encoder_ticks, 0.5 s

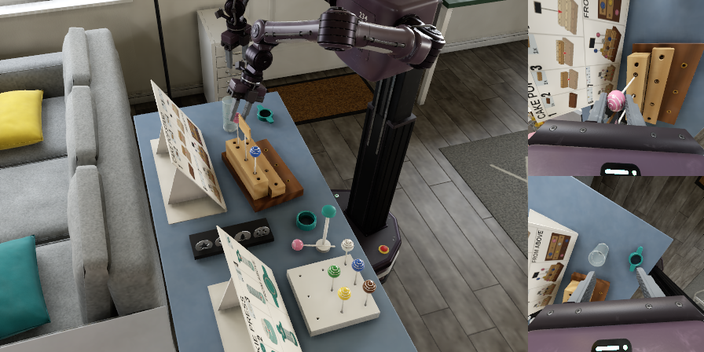R joints 129 63 -125 121 -82 14 32, 406 -290 273, 0 0 -100, -93 -36 0, 70. L joints 113 -4 -118 88 -68 -2 84, 532 -42 236, 42 10 -90, -90 16 -41, 30. Torso joints 866. Base. Camera 1083 1094 1257, -35 -61 -71, -87 49 2
3512,2767,623,3424,1118,2206,2418,70,3330,2000,707,3052,1277,2030,3002,30,866,0,0,2048

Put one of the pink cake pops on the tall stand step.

3512,2766,623,3424,1118,2206,2418,70,3296,1981,671,3032,1314,2006,3009,29,866,0,0,2048
